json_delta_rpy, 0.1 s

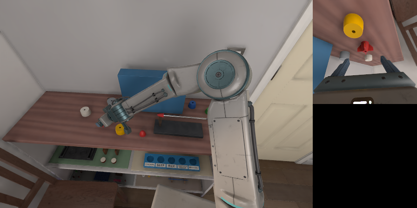R 356 538 938, 25 65 -72, -94 35 -1, 95. Base. Head 17 46. Camera 0 174 1492, 67 21 -72, 30 -96 0

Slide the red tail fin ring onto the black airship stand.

{"arm": {"position": {"x": 1.4, "y": 3.7, "z": -2.6}, "rotation": {"roll": 0.4, "pitch": 0.5, "yaw": 0.3}, "grip": 0.84}}
